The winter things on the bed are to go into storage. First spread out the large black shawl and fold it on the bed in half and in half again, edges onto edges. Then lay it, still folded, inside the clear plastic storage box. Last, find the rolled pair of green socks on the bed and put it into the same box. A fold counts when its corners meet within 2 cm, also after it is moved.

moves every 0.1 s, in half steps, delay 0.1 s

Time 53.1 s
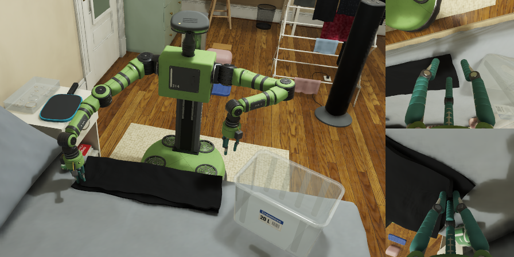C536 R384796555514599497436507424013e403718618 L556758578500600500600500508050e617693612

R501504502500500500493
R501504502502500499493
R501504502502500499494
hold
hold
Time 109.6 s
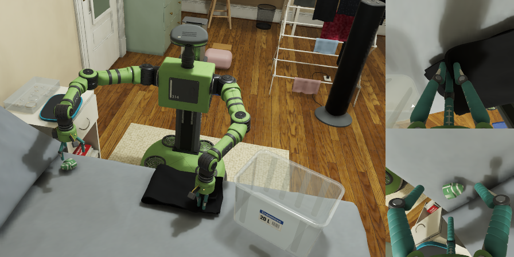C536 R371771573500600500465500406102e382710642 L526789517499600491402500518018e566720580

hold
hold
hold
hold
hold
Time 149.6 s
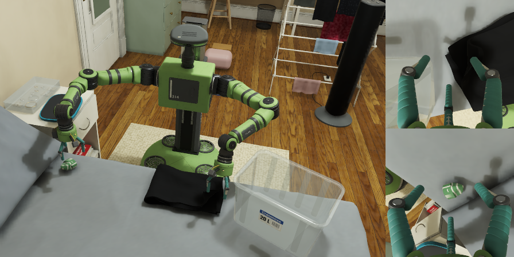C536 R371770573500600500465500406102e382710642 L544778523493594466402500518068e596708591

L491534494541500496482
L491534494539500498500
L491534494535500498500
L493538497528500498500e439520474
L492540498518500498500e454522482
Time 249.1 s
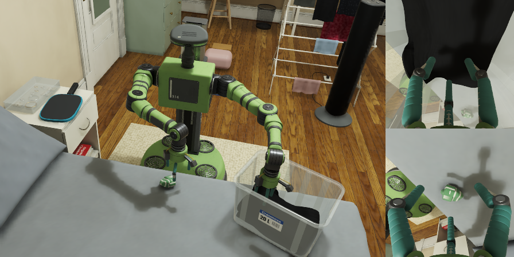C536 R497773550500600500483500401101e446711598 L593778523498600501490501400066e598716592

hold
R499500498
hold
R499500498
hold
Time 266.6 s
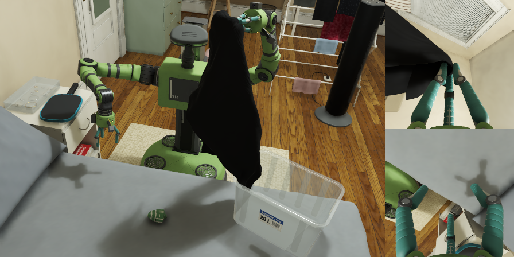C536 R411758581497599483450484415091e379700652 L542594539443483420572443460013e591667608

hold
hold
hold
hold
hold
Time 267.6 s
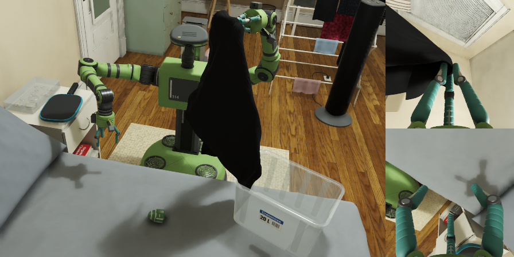C536 R411758581497599483450484415091e379700652 L541594539443483420572443460013e591667608

hold
hold
hold
hold
hold
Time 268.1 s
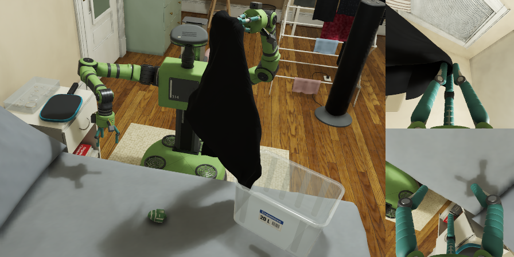C536 R411758581497599483450484415091e379700652 L541594539443483420572443460013e591667608

hold
hold
hold
hold
hold
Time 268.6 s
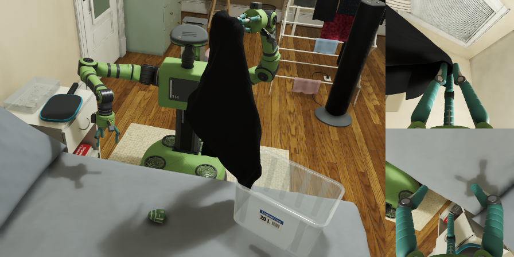C536 R411758581497599483450484415091e379700652 L541594539443483420572443460013e591667608

hold
hold
hold
hold
R463494517501516497497 L482478505498504508500
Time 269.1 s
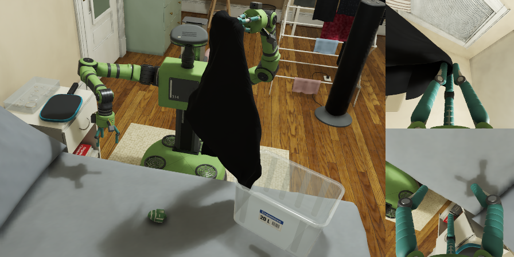C536 R411758581497599483450484415091e379700652 L541594539443483420572443460013e591667608

R426488537502532496495 L463458510497510514500
R395484551503544493500 L446440517497514517500
R389484558504546492500 L440436521497514517500
R391484556504546492500 L443448519498514516500
R393482555506546494496 L445464518501514516500
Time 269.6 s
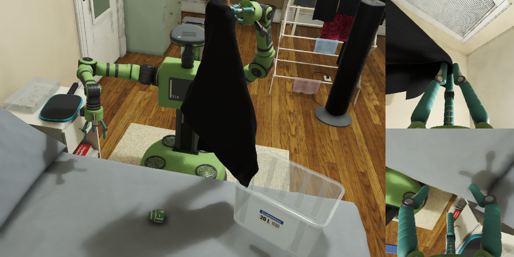C536 R392755591497599486428488432086e376706666 L532583542438476425574450455013e581662608

R391482556506546494500 L445486518506516513500
R390482555506546494500 L446504517509518510500
R391484556506548494500 L458520513513520508500
R398484552506544494500 L475534510516520506500
R429488538505532497500 L498544504518520502500
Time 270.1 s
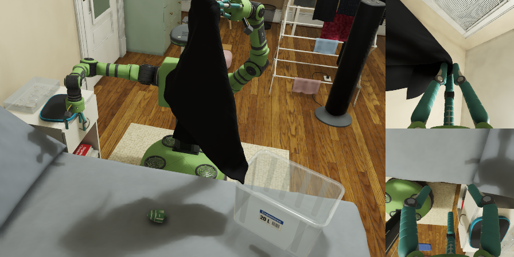C536 R369752603499600490408495460082e375711676 L522584545431476431571459443013e578662607

L516550499520520501500
R491498504 L529554497522520500500e534524494
L534558494522520500500
L535558495521518498500
L534558497521518498500
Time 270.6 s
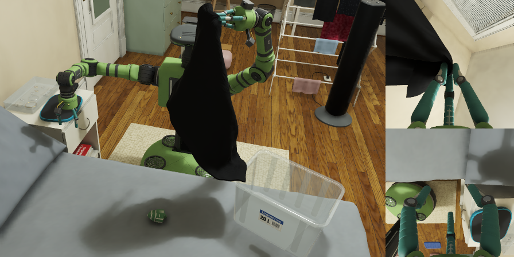C536 R365751605498600492406496467082e375711677 L527596545422486439562469428013e585668604

L534554497521518498500
L531550496519518499500
L525540498514514500500
L518530498512510499500
L509516499507506500500
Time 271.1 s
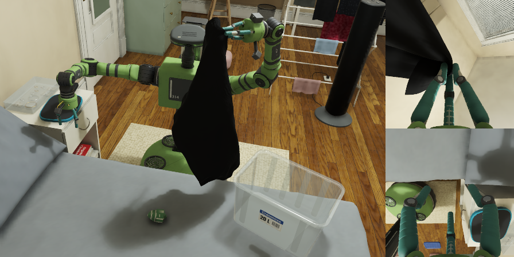C536 R365751605498600492406496467082e375711677 L533606544416494447553478418013e590673603

hold
hold
hold
hold
hold
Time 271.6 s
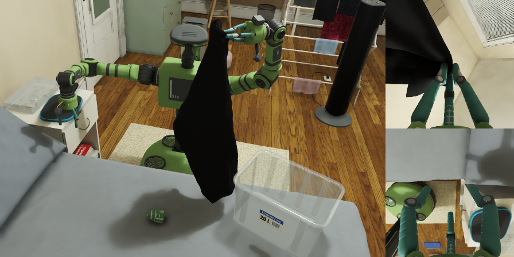C536 R365751605498600492406496467082e375711677 L533607544415495448552479417013e590673602

hold
hold
hold
hold
hold
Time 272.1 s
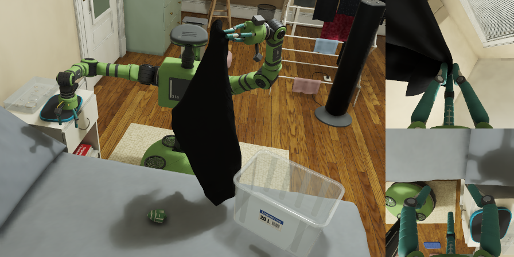C536 R365751605498600492406496467082e375711677 L533607544415495448552479417013e590673602

hold
hold
hold
hold
hold
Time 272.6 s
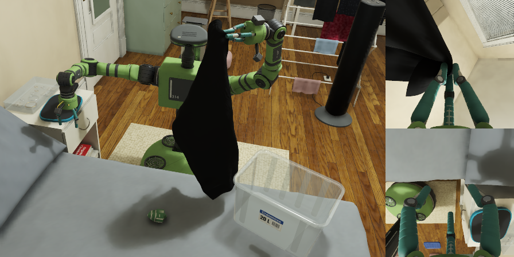C536 R365751605498600492406496467082e375711677 L533607544415495448552479417013e590673602

hold
hold
hold
hold
hold
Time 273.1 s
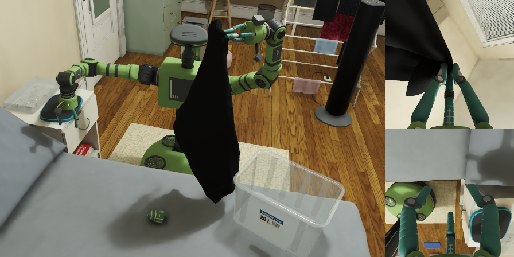C536 R365751605498600492406496467082e375711677 L533607544415495448552479417013e590673602

hold
hold
hold
hold
hold
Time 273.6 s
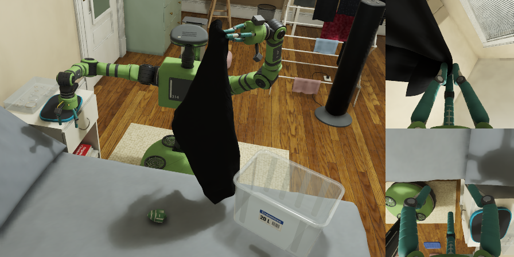C536 R365751605498600492406496467082e375711677 L533607544415495448552479417013e590673602

hold
hold
hold
hold
hold
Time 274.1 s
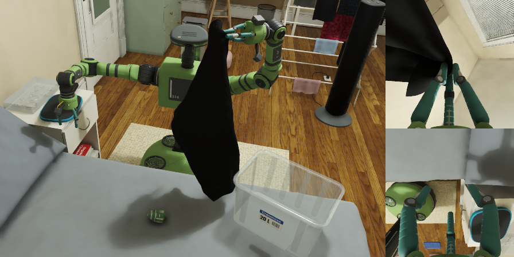C536 R365751605498600492406496467082e375711677 L533607544415495448552479417013e590673602

hold
hold
hold
hold
hold
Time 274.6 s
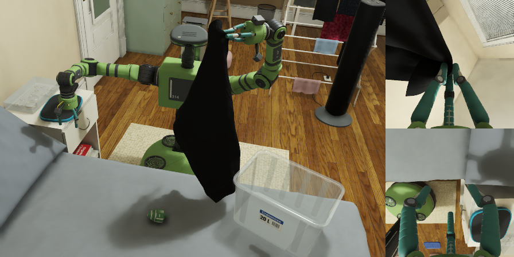C536 R365751605498600492406496467082e375711677 L533607544415495448552479417013e590673602

hold
hold
hold
hold
hold
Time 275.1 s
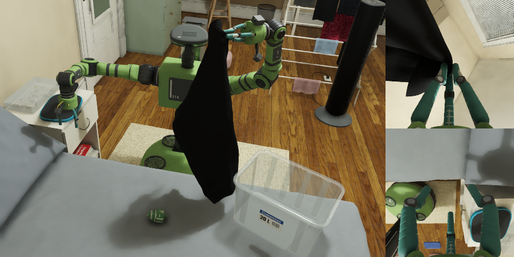C536 R365751605498600492406496467082e375711677 L533607544415495448552479417013e590673602

hold
hold
hold
L502528496508504497500
L502558492513508494500
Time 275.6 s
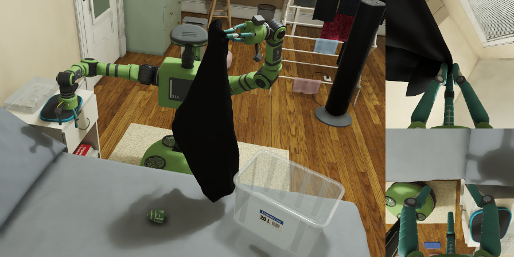C536 R365751605498600492406496467082e375711677 L533607544415495448552480417013e590673602

L499584488518510490500
L493592490519510489500
L473594496520510487500e523536492
L455596501519510485500e520532494
L432600507519508482500e512530492
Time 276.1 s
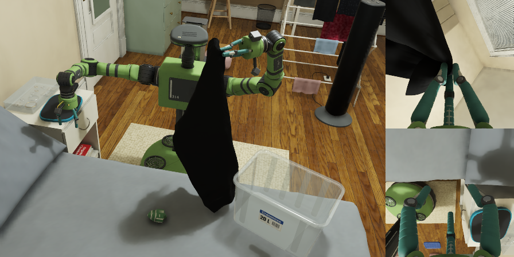C536 R365751605498600492406496467082e375711677 L530626542412509454545487411013e595682600

L417604510518508481500e504528488
L408606514520508479500
L406604515518508481500
L406606515518506481500
L406604515518506481500
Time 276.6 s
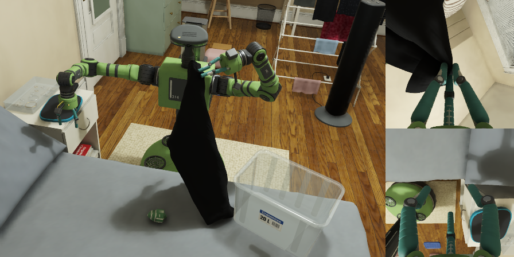C536 R365751605498600492406496467082e375712677 L512649545412527461539493408013e595687597

L405604516517506482500
L405602516512504482500e475508481
L405602516509502484500
L406600518505500487500
L404600519505500487500
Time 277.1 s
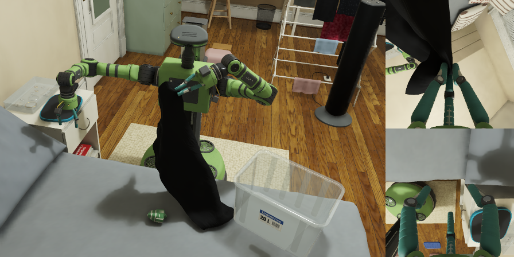C536 R365751605498600492406496467082e375712677 L491671548416541466536497407012e589690592

L404600519504500488500
L403600517504500488500
L406600518504498488500e446500476
L406598518504498488500e441500477
L406600518503498486500e432498478
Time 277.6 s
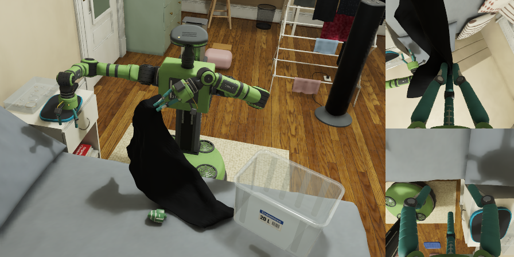C536 R365751605498600492406496467082e375712677 L471692552420550467536496407012e579691587

L406600518504500488500e424504476
L406602518504500488500
L407602516503498491500
L409602518500498493500
L411604519
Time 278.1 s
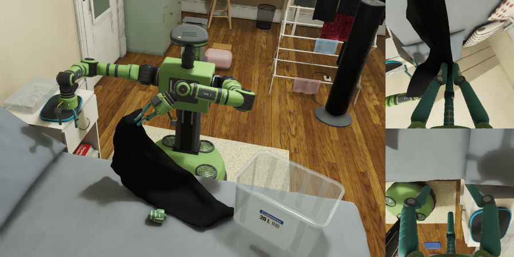C536 R365751605498600492406496467082e375712677 L451714556425557467537495407012e562694582

L411604519498500497500
L414606519
L413608518498500497500e413544496
L414608519
L416608518499498498500
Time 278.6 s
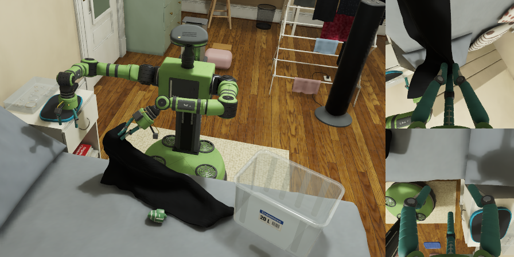C536 R365751605498600492406496467082e375712677 L432737560426558466536493407012e544703581

L420606518499498498500
L428606515499498498500
L440604511e432560517
L451602509499498498500
L461600507
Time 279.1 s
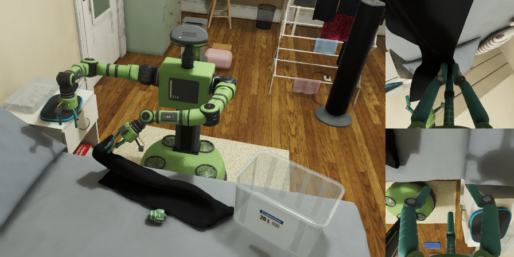C536 R365751605498600492406496467082e375712677 L417759564427559465537492408012e528717584

L467600505
L472596505497500499500
L475590505
L479572505
L485552503e476528518
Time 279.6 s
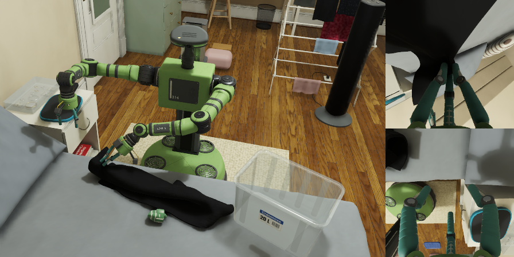C536 R365751605498600492406496467082e375712677 L410779565427559464538491408012e520730589

L493530500
L497512502499498498500
hold
L500502500
hold
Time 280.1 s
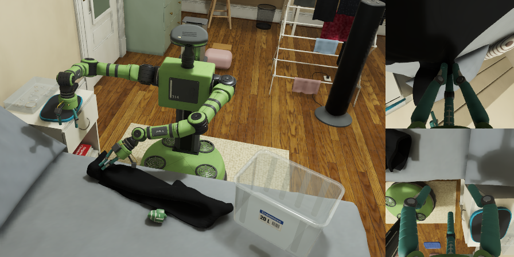C536 R365751605498600492406496467082e375712677 L409783565428559463538490408012e518732590

hold
L500524500
L500544500500500500518
R500500500 L500546500
hold
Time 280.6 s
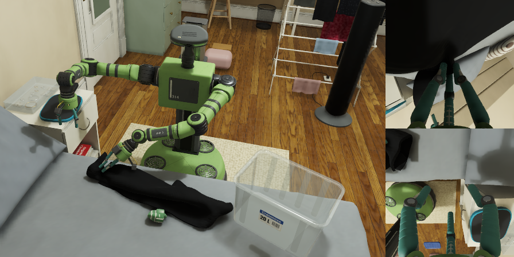C536 R365751605498600492406496467082e375712677 L409788565428559463538490408029e518735591

hold
L501500502500500500530
hold
hold
hold
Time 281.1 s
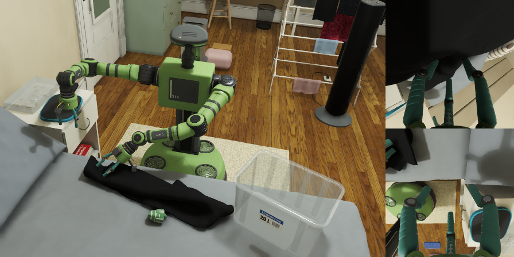C536 R365751605498600492406496467082e375712677 L409789565428559463539490408059e518736592

L504496502
L518462509
L538422518e548454463
L553394522503498501500e564434455
L560392525504496499503e564430459
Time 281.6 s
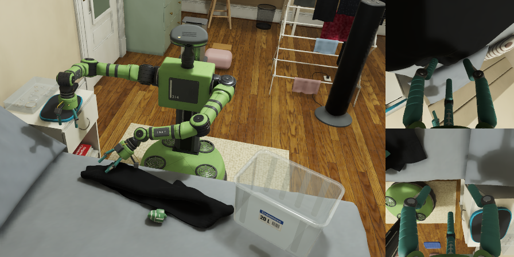C536 R365751605498600492406496467082e375711677 L414779567428559463539490408060e524730587

L563412518509488499500e556442469
L567436510515482497507
L572462500521472495500
L575480493525466495503
L577492492527462494500
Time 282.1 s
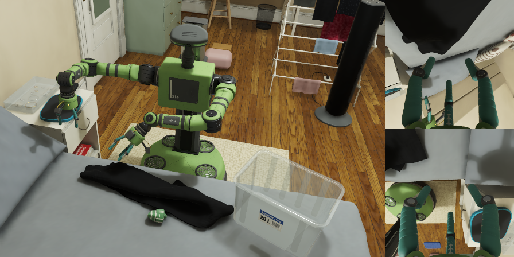C536 R365751605498600492406496467082e375711677 L429766569435564460552499414071e535722582

L577494492527460494504
L578494491530460494500e533486492
R503500498500498500500 L577494489530460494504e536486493
R518508490500484500500 L577494489530460494500e534486494
R536518478501468502503 L577496492529460493504e537490494
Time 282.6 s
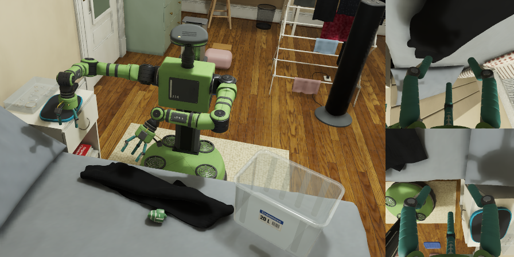C536 R365751605499600492406496465082e375711677 L445765567450576458574513434078e543720580

R550526471503456501500 L577496492527460494500e535490495
R555528468504452502504 L577494492527462494504e538492496
R555528468503452501500 L577494492528462495500e541490496
R555528468503452501500 L577494492530462494504
R555528468503450501500 L578496491527460494500
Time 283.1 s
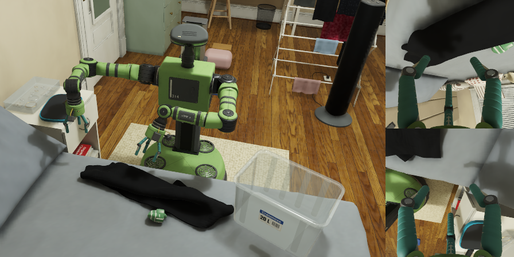C536 R376757598500600494424496436086e375709671 L462763565465586463590520461090e552718579

R555526468503450501505e505480465 L580498490524460493500
R555526468501450502500e506482462 L585502486523458494500
R554526469501452502500e508480461 L588506484521456495504
R555526468503452501500e509488456 L590508483518456495500
R555528468503452501504e511486452 L591512482517456493500
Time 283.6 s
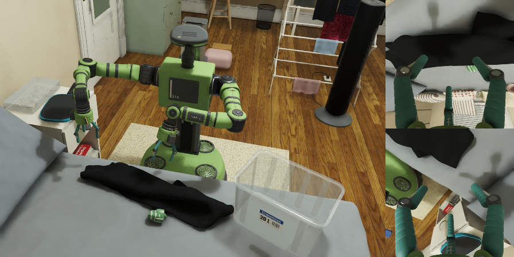C536 R388762591501600496452497412091e376705662 L480764562479593469598521495094e562718579

R555528468503452501500e511492452 L590512480516454494500
R554528469502452503500e513494451 L592512479516454494504
R554528469501452502500e514496449 L590512480516454494500
R554528469503452501504e518492447 L590512480517456493500
R555526468503452501500 L589512481516456494500
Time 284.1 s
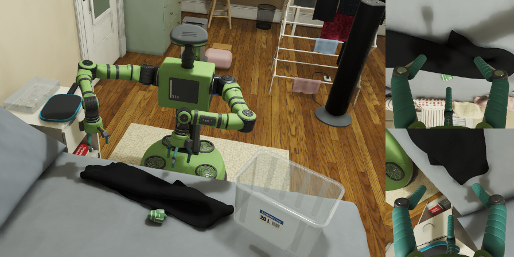C536 R400768584500600499486499401099e379704651 L499766558492597475594515529098e573718581

R552526470503454501500 L583510483516460494500
R539518479501468502500 L566508487512468497500
R519510489500482500500 L548506489508476497500
R505502497 L527504494503486498500
L512500497502494499500
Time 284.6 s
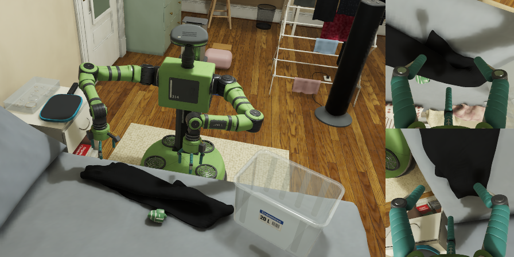C536 R407772580500600500508500400099e382703644 L513768555499598482585510551098e580719583

hold
L500500500
hold
R496504501500502500480 L498502501500498500494
R473524503493506500500 L488510503500484500500
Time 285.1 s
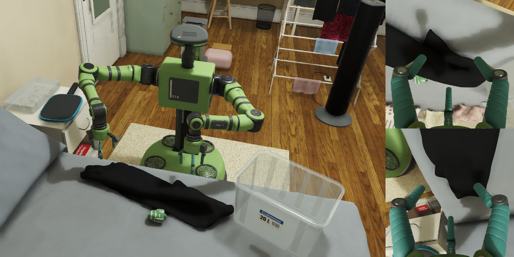C536 R407772580500600500508500400099e382703644 L513768555500599483585509552094e580719583

R448546506486510500460 L476520507502470499491
R429564509480514499471 L466528511503460501500
R426566509480514499500 L462530511503456501492e455508487
R447546507486510500500 L465532512501456502500e457514490
L463530510501456502492e457512490
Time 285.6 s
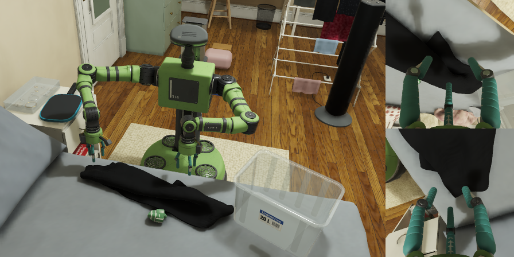C536 R395783582500599488499488401058e377710654 L507773557504599485568509573078e573722581

L465530512503456501500
R500502500 L463532510503454501493
L463530510503454501500
L465530512501456502492
L465530512501456502500
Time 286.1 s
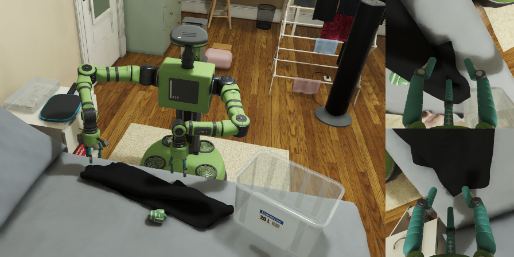C536 R393784582500599487499487401058e377710655 L499780559508599489540507591057e563726580

L466528511501458502500
L474520508501470502500
L486510504500484500500
hold
hold
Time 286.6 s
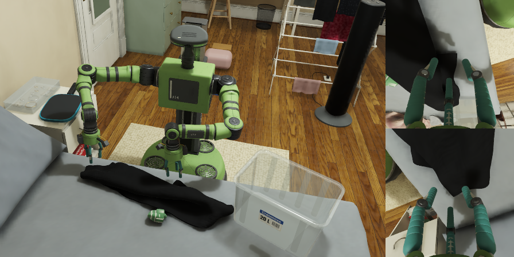C536 R394784582500599487499487401058e377710655 L494784561510599491521507597056e557729580

hold
R494534502e501502494 L502534503500510500500
R491564504 L504564507500518500500
R489580505 L504582509502520499500
R492570503 L502570506500514500500
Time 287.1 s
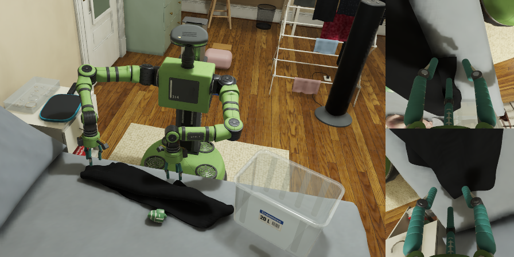C536 R392792582500599488499488401058e377712653 L495792561509599490528507596056e558732581

R496548501 L501548504
R500530500497500499490 L501530502500504500486
R499514496 L506514494497502499500
R499504491494500499480 L508504490495500496474
R500506486493500500500 L512504485492500491500
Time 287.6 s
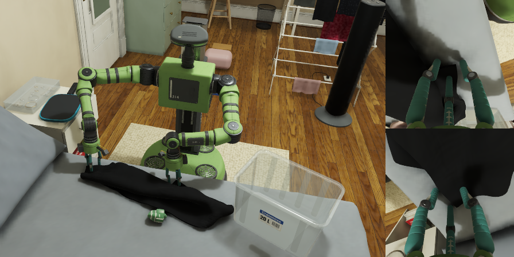C536 R392798582500599486499486401039e378714652 L496798562509599488532508594032e558735581

R499506484490500499490 L513504484489500488490
R499506481487500499490 L515506483484500484490
R500506483486500500490 L515506483481498482490
R501506480478500500490 L512506485483498485490
R500506483477500501493 L511506488490498492490
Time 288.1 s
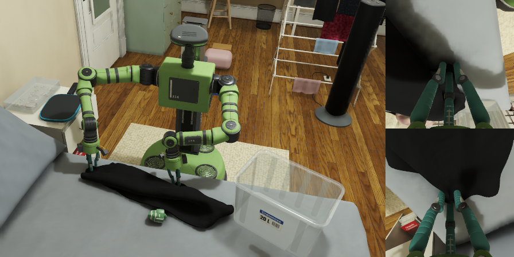C536 R392798579500597477499477403019e377714654 L497798559519596478533515593018e555734581

R500506486480500499500 L508506490495500496491
R499506488490500499492 L506506494499500498492
R499508491496500501492 L504506495499500498492
R499506496498500501494 L504506495500498500493
R499506496500500500495 L504506495500498500493e502494499
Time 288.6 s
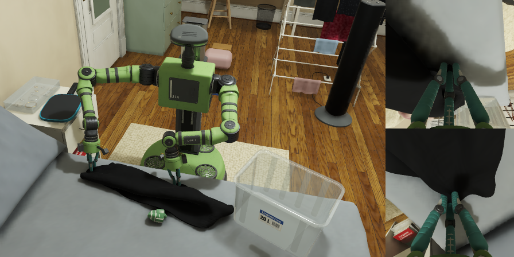C536 R392798577499595469499469405010e376715657 L498798559520595477534516593014e555734581

R501506497500500500495 L504506495499498498493
hold
hold
hold
L502506496500500500500
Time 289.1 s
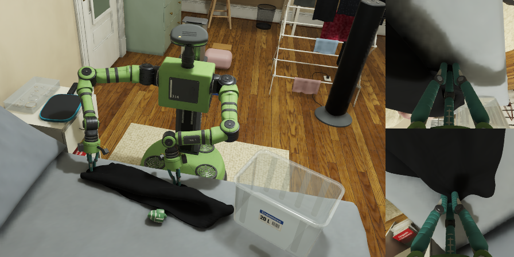C536 R392798577499595469499469405010e376715657 L498798559520595477533516593014e555733581

hold
hold
R492494510507502500500 L510494508505512504500
R484482523514502500500 L517482522511524509500
R476470536521504503500 L522472533518534512500
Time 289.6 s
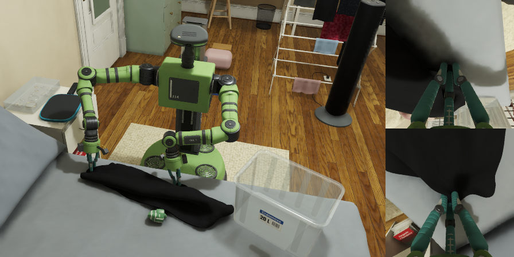C536 R391797579499596472498472404010e376715657 L499797560517596478538514591014e558733581

R475464538523504502500 L521464539519538514500
R476466536521506503500 L523464535517538510500
R476468533517508500500 L530466530513540508500
R477470530513508501500 L537466523508540504500
R476472528509508499500 L544468519506542501500
